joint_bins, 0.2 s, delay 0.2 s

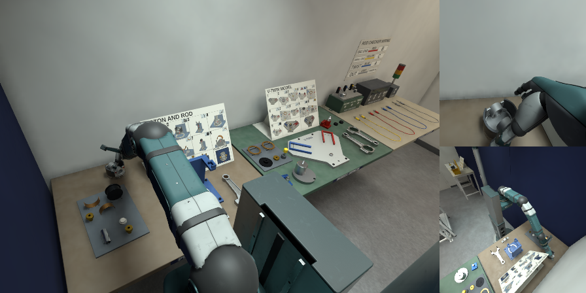R joints 91 75 60 1 41, 86 -769 78, 39 -25 -89, -54 -84 -1, 72, tips 15 -12 123, 16 106 123, 6 44 74. Torso joints 794. Base. Camera 206 143 856, -46 -64 -61, -85 52 10

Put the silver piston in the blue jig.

128 131 125 128 127 191 128 128 128 128 128 128 128 128 128 128 128 128 128
